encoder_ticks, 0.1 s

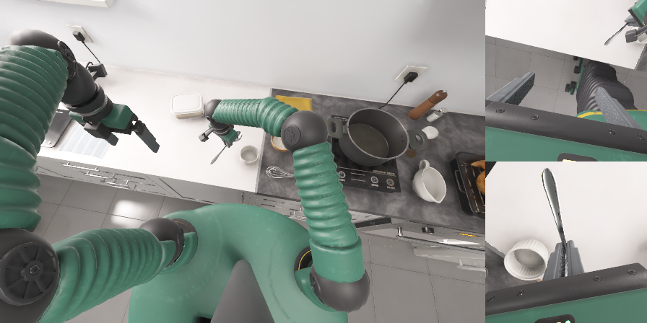R joints -21 62 37 75 -48 56 -81, 488 151 991, 11 -5 -99, 48 88 1, 7. L joints 21 -13 -10 118 -2 75 -31, 289 351 1280, 0 0 -100, 0 -100 0, 110. Torso joints 778. Base. Camera 91 14 1741, 39 7 -92, 18 -98 0
1813,2749,2470,2901,1499,2690,1122,7,2292,1897,1931,3390,2020,2903,1697,110,778,0,0,2048

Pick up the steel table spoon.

1866,2730,2497,2883,1565,2723,1125,0,2291,1897,1932,3390,2020,2903,1698,110,778,0,0,2048
